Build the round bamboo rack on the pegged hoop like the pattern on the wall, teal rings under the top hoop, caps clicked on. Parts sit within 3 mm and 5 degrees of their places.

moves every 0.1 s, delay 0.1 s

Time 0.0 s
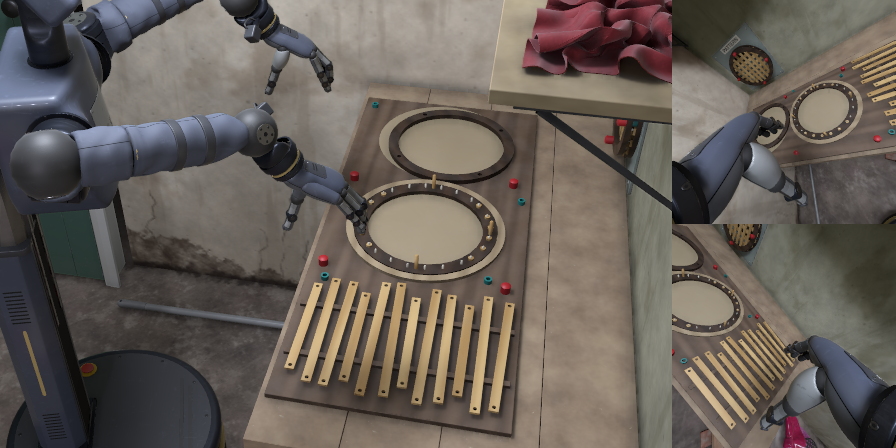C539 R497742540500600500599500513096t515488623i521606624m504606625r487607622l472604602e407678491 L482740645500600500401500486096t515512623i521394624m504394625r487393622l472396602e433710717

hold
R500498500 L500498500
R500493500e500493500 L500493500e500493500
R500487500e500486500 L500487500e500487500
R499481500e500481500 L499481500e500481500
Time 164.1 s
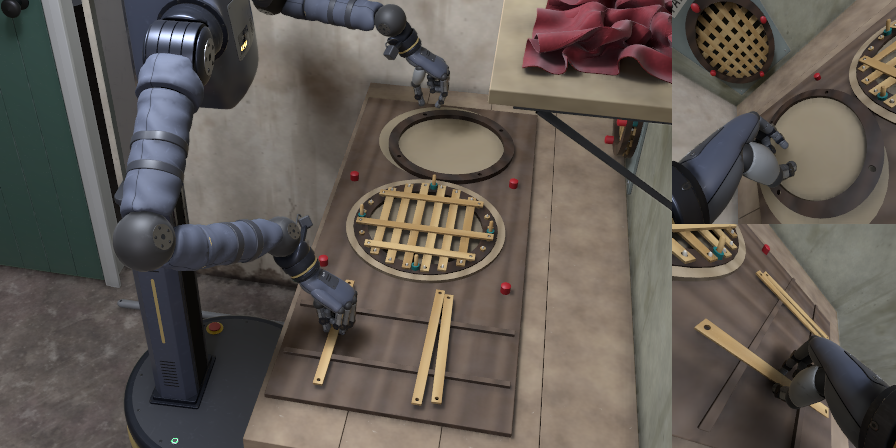C539 R502816551497599487597500477005t515532624i516559626m506544571r490540563l479539557e429729512 L556792715500600500402500520012t515472624i515434626m506456574r490460566l479461560e461743756

R500495500m500500497
R500488500m500500497r500500497
R500481500t502512497m500500497r500500497l500500498
R501477501500499500500
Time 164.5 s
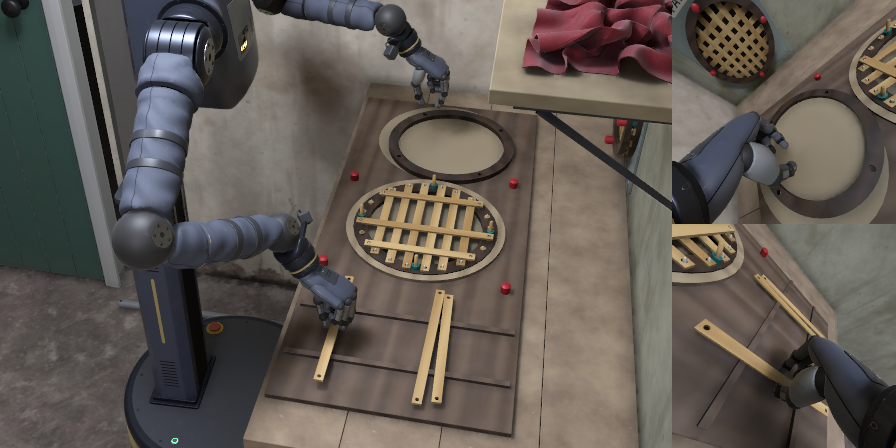C539 R502811551497599487597500477005t515532624i516560626m507544568r491540559l479539554e429726510 L556792715500600500402500520012t515472624i515434626m506456574r490460566l479461560e461743756

R503476505500497500500m500500497r499501498l500501498
R507480509500493500500
R510487515500489500500
R514493520500486500500m500501498r500501499l500501499
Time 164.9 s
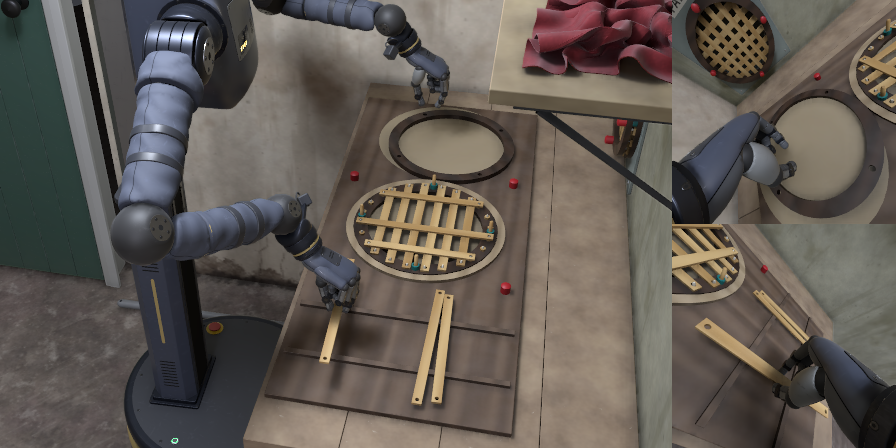C539 R504802555498599486599500486005t515532625i516560626m507544565r490541558l479540552e431723509 L556792715500600500402500520012t515472624i515434626m506456574r490460566l479461560e461743756

R516497524500483500500
R517499526500481500500
R517500526500481500500m500500499r500501499l500501499
R518500525500482500500
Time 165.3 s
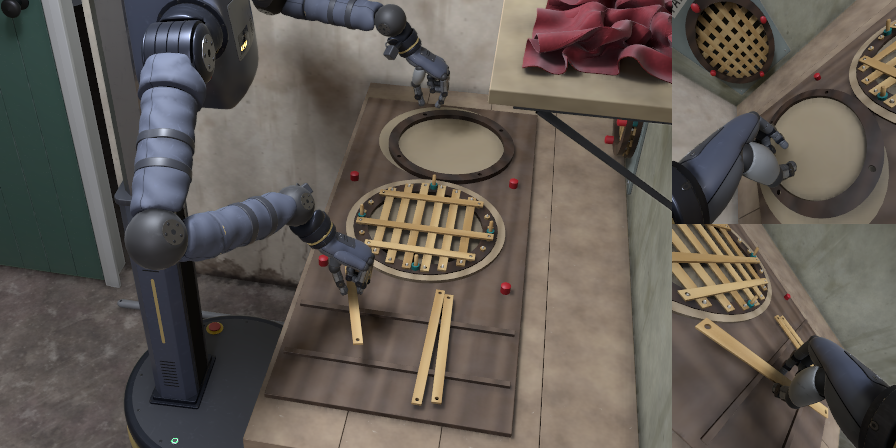C539 R512802566502599486599500513006t515532625i516560626m507545563r490541557l478541551e436728511 L556792715500600500402500520012t515472624i515434626m506456574r490460566l479461560e461743756

R518500525500482500500
R518500526501482500500
R517500526501482500500
R517499525500481500500e525503505
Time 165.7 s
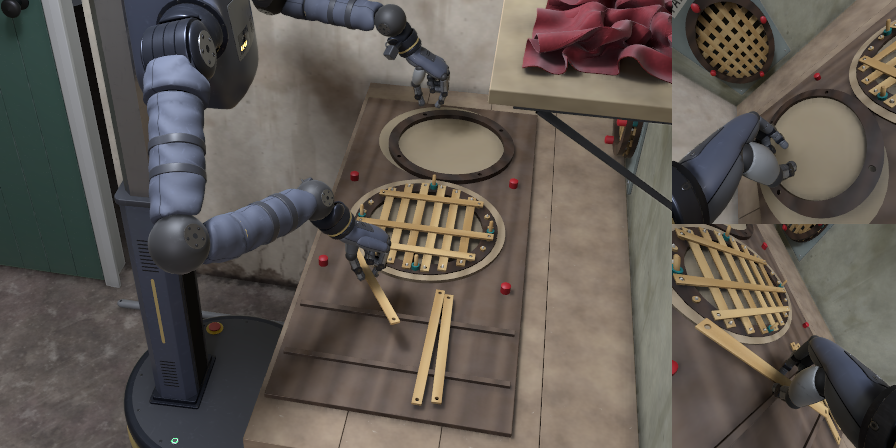C539 R519802577505599487592500540005t515532625i516560626m507545563r490542556l478542551e444732514 L556792715500600500402500520012t515472624i515434626m506456574r490460566l479461560e461743756

R517499525500481500500
R518500525500482500500
R518500525501482500500
R518499525501482500500
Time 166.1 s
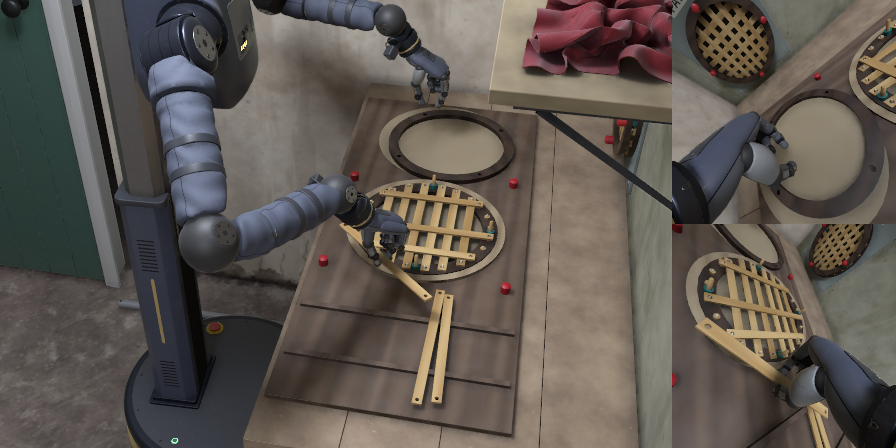C539 R527802589509599489577500564005t515532625i516560626m507545563r490542556l478542551e456733517 L556792715500600500402500520012t515472624i515434626m506456574r490460566l479461560e461742756

R517499525500482500500
R517500525500481500500
R518500525500481500500
R518499525500482500500
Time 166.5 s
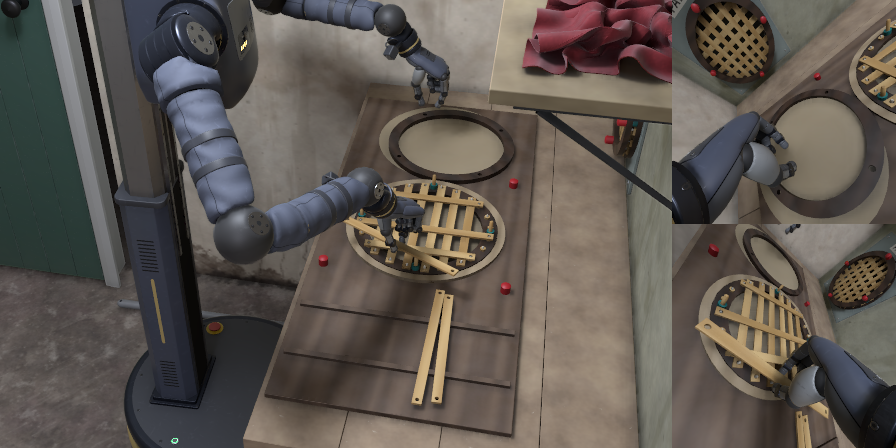C539 R535802600511599492556501583005t515532625i516560626m507545563r490542556l478542551e470733522 L556792715500600500402500520012t515472624i515434626m506456574r490460566l479461560e461742756

R517499525501482500500
R517500525501482500500
R517502524500482500500
R514505520500485499500
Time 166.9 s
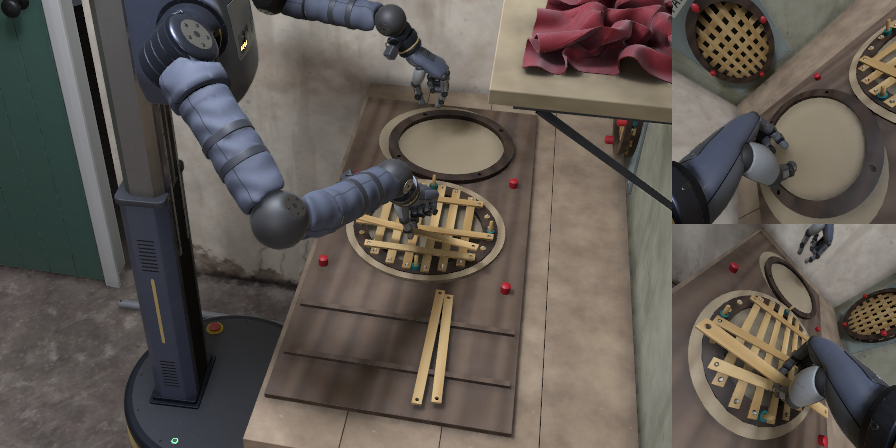C539 R542802611512599495532500595005t515532625i516560626m507545563r490542556l478542551e483731530 L556792715500600500402500520012t515472624i515434626m506456574r490460566l479461560e461742756

R511509515500489499500
R506512510500493500500e512502513
R503515505
R501514501500499500500
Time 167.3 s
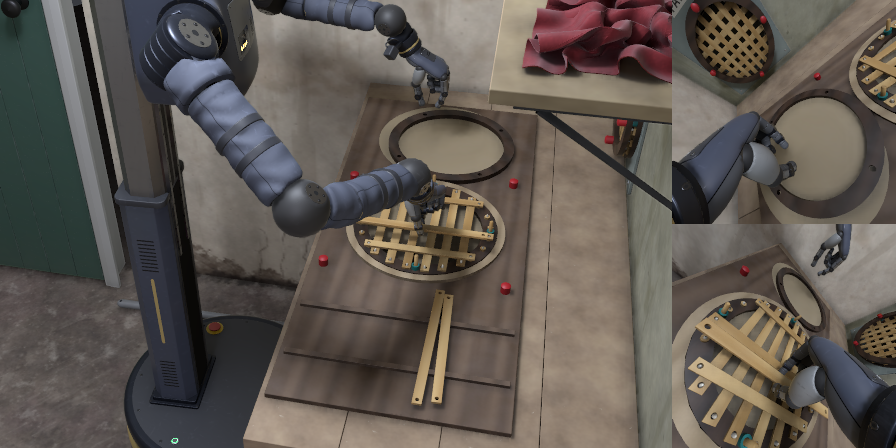C539 R546807616513599497521500598005t515532625i516560626m507545563r490542556l478542551e489732537 L556792715500600500402500520012t515472624i515434626m506456574r490460566l479461560e461743756

R499511500
R500505499
hold
R500500500
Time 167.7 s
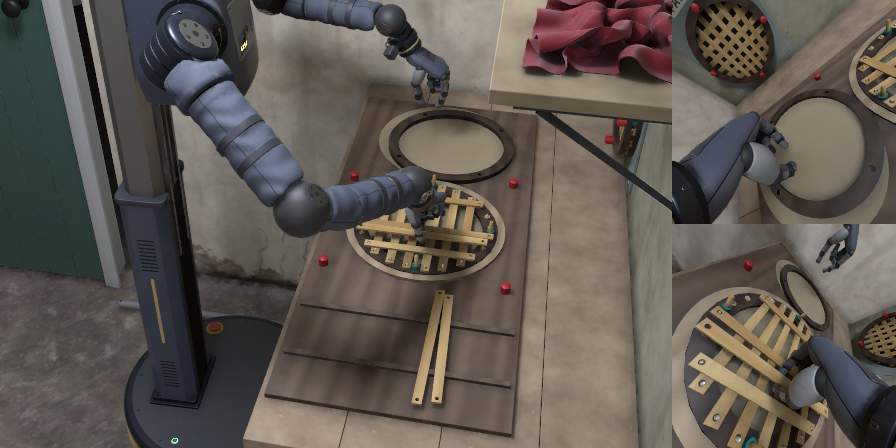C539 R546810616513599497520500598005t515532625i516560626m507545563r490542556l478542551e489733538 L556792715500600500402500520012t515472624i515434626m506456574r490460566l479461560e461743756

hold
hold
Rt501512496r499501500l501499501
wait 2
Rl501499501
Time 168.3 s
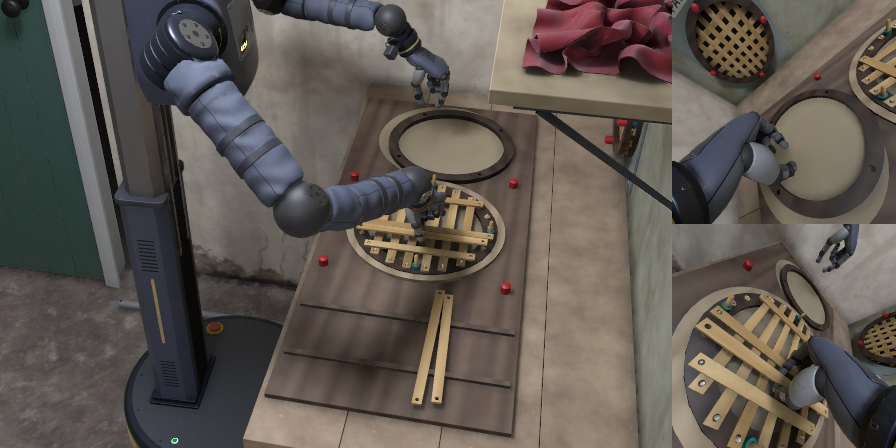C539 R546810616513599497520500598005t515532624i516560626m507545563r490543556l479541552e489734538 L556792715500600500402500520012t515472624i515434626m506456574r490460566l479461560e461743756

hold
Rl501499501
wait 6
R500501500
R500502501
R500504501
R500506501500501499500
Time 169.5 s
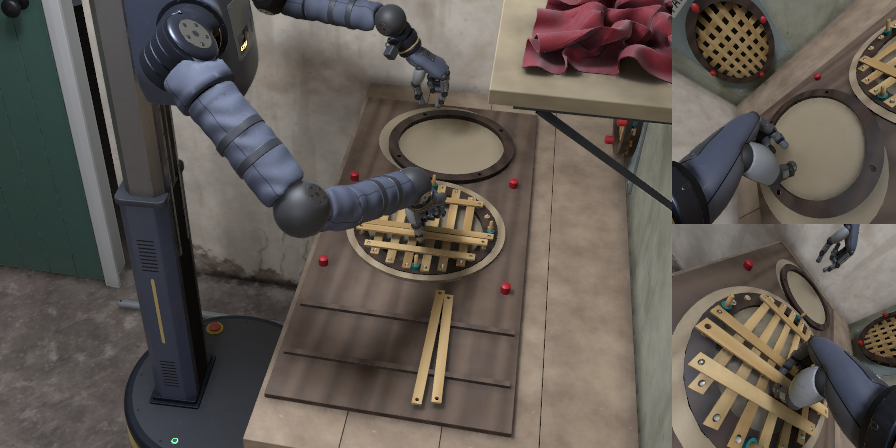C539 R546811616513599497520500598005t515532624i516560626m507545563r490543557l479540552e489734538 L556792715500600500402500520012t515472624i515434626m506456574r490460566l479461560e461743756

R500506500
R500505500
R500504500
R500503500
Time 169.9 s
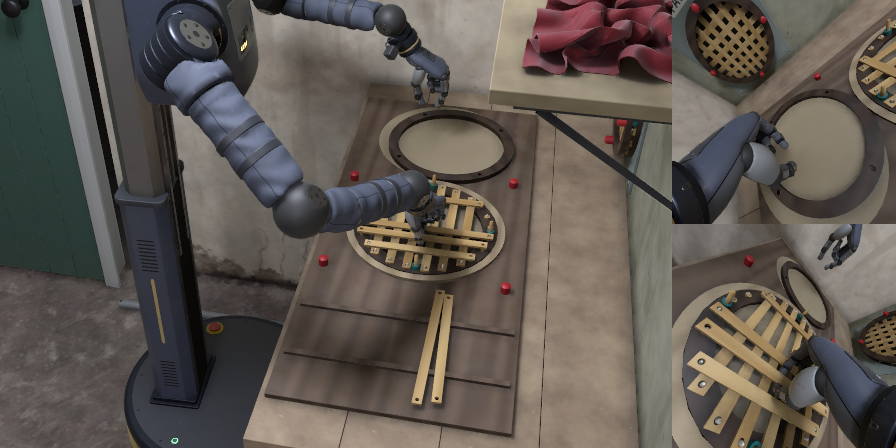C539 R546813616514599497521500598005t515532624i516560626m507545563r490543557l479540552e488735539 L556792715500600500402500520012t515472624i515434626m506456574r490460566l479461560e461743756

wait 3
Rt501506498i501494498l500500501
Rt499500500i500499500l500500501
Rt500499500i500502500l501500500
Rt500497500i500503500l501500500
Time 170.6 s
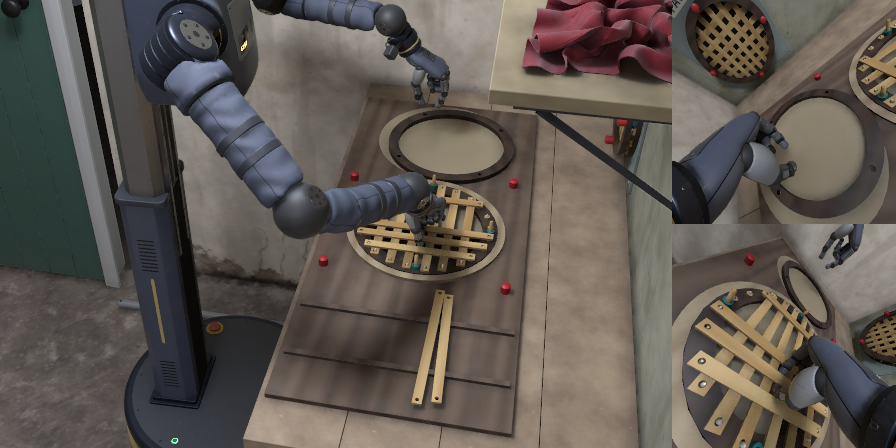C539 R546814616514599497521500598008t515530624i516561626m507545563r489543557l478540553e488735539 L556792715500600500402500520012t515472624i515434626m506456574r490460566l479461560e461743756

Rt500497500i499504500
hold
Rt500499500i499503500m500500502r500499502l500500501
Rt500501500
